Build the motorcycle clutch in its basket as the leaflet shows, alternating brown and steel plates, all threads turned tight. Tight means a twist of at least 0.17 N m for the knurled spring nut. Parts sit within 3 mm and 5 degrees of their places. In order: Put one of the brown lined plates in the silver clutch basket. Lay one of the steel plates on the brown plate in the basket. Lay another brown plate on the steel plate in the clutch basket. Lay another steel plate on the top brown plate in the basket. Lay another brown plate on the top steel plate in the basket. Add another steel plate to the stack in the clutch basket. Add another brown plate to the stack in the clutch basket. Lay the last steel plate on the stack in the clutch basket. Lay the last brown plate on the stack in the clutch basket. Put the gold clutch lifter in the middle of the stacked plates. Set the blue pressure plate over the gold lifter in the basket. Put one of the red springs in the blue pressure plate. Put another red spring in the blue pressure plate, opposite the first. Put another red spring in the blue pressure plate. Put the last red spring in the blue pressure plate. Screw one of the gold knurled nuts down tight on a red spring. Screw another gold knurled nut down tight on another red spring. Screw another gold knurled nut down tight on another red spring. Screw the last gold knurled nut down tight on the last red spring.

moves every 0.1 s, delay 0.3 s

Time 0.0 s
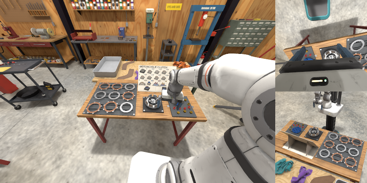C543 R547620340499600500402499518110e543517258

hold
B500500503
B500500510
B500500522
B500500536
R499500500 B500500550
B500500563
R499500500 B500501576
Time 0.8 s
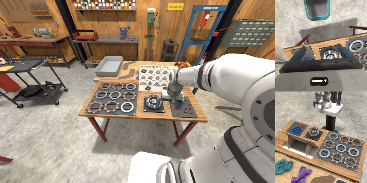C543 R547620340499600500402499518110e543517258

B501501587
R499500500 B501501597
B501501604
B501502609
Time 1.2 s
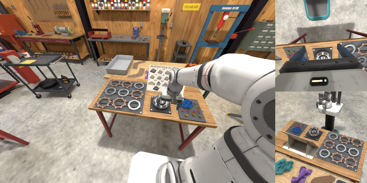C543 R547620340499600500402499518110e543517258

B501503614
R499500501500499500500 B501503617
B500502619
B502505616
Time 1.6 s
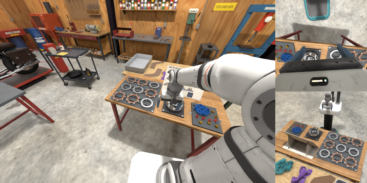C543 R547620340499600500402499518110e543517258

R498501502 B502505610
B498501599
B499503593
B500507580
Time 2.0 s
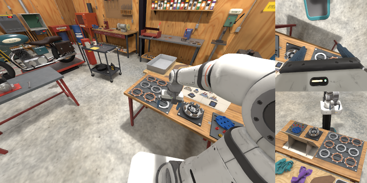C543 R547620340500600500401500517110e544517257

B499504569
B498504560
B500506548
R498502504 B500506536
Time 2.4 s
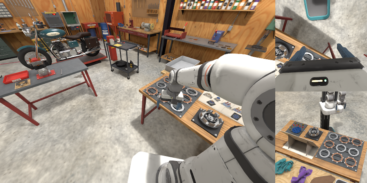C543 R546620340499600500401499517110e542518259

R501501501500501500500 B500505525
B503506513
R500500500 B509506502
B517505489
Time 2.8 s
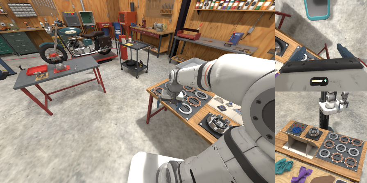C543 R547620340499600500401499517110e542518259

B525504474
R502500501 B533503459
B539502444
B545500432
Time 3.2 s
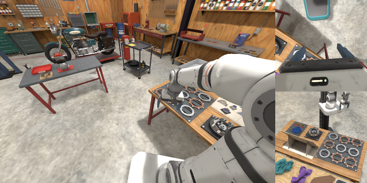C543 R547620340499600501402499518110e542517259

B549498423
B553497418
R501501501 B554496417
R501500500 B554494417
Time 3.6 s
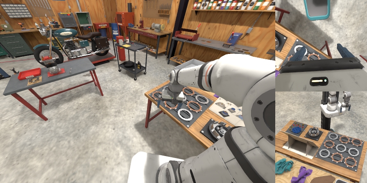C543 R547620340499600501402499518110e543517258

B553493419
B551492427
B547491435
B541490444
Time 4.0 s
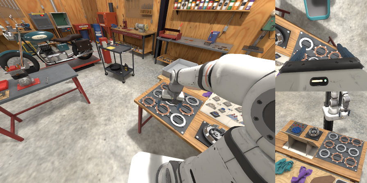C543 R548620340499600501402499518110e543517258

B534489459
R500500500 B526489475
B518488491
R498500499 B511486505
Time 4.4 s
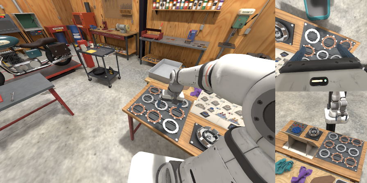C543 R547620340499600500402499518110e542517258

hold
hold
hold
hold
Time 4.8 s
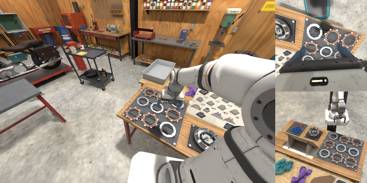C543 R547620340499600500402499518110e542517258

hold
hold
R500499499
hold
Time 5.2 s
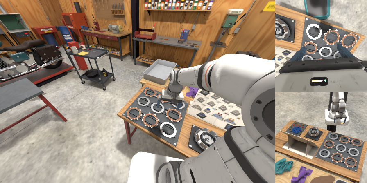C543 R547620340499600501402499518110e543517258

hold
hold
R505508504500501500461 B500500500
R512517509500503500500
R519529517499505500500
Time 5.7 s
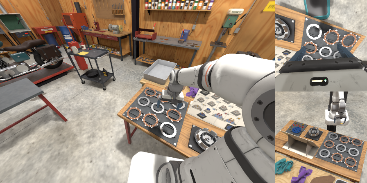C543 R547620340499600501402499518110e543517258

R524535519500507499500
R527539520500508499500
R528542523500508500500
R528543524500508500500
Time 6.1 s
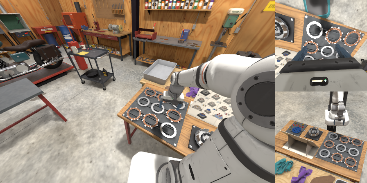C543 R553629345499600500403499523090e545519270

R528542522500508499500
R528542522501508499500
R529542523501508500500
R528540523501508500500
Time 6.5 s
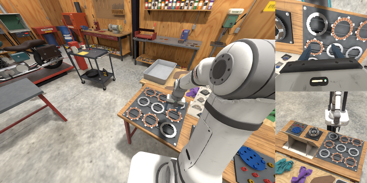C543 R564646354499600499406500534071e551524291

R526538521500507500500
R520530516500506499500
R514520511501504499500
R506509506
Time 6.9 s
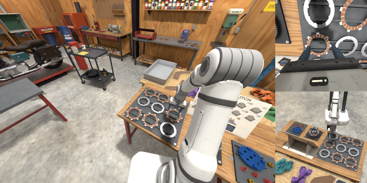C543 R578665365499600499411500546071e560535309

hold
R500500500500500500500
hold
R500501499
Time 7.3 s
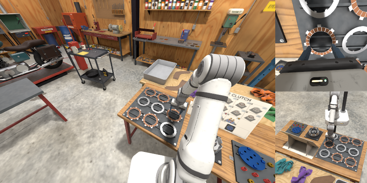C543 R581671368500600500413500549071e563539314

R500507499
R501514500
R501519501
R501521500
R500518499
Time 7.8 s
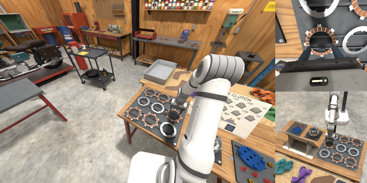C543 R581673368500600500413500549071e564540316

R500514499
R500507500
R500502500
hold
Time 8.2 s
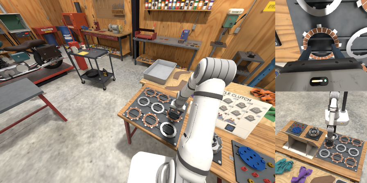C543 R582681368500600500413500549071e566545320

hold
R500500500500501500512
hold
R500500500500500500500
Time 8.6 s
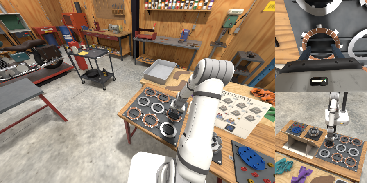C543 R582682368500600500413500549071e566545321

hold
hold
hold
hold
hold
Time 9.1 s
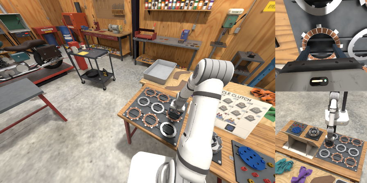C543 R582682368500600500413500550080e566545321

R501491499
R503481496
R509471488
R515467480500501500500
R520465474
R522467470
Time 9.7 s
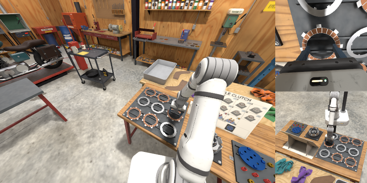C543 R583676365500600500413500550080e566541315

R524469467500501500500
R525472465
R527477463499501500500
R528482461499501500500
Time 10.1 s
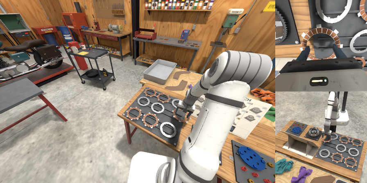C543 R592662353500600501414500551080e566531301

R530489460
R530494459500501500500
R530498459499502500500
R530501459
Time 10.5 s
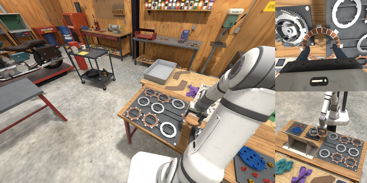C543 R604654337500600500414499552080e567526288

R529502460
R527502463500501499500
R521502471
R514501481
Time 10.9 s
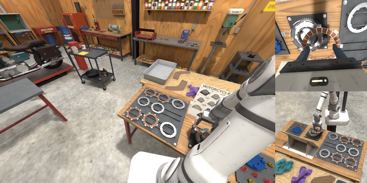C543 R617654320499600500415499553080e571525280

R507501491
R503500497
hold
hold
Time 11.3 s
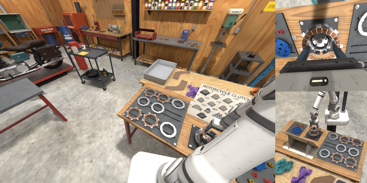C543 R623654311500600500416500554080e574525277

R501507501
R502514502
R502521502
R502523501500501500500
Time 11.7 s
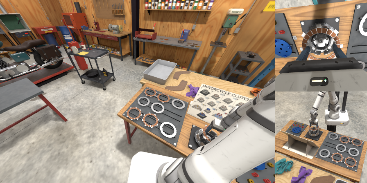C543 R624655311500600500416500554080e575525277

R501521500
R500517500
R500513500
R500510500
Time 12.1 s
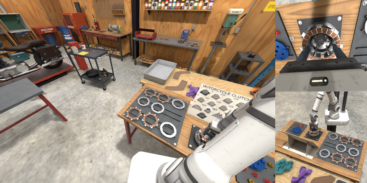C543 R624664312500600500416500555080e581529282

hold
R500502500
R500500500500500500500
R500500500500500500490
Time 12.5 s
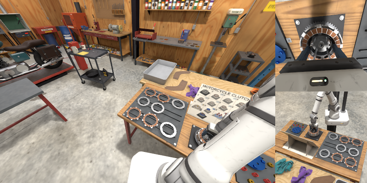C543 R624669312500600500416500555080e584531284

R500499500500500500490
R500499500500500500490
hold
R500500500500500500503
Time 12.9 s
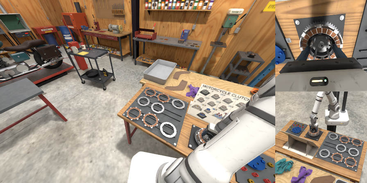C543 R624669312500600500416500555071e584531284

hold
hold
hold
hold
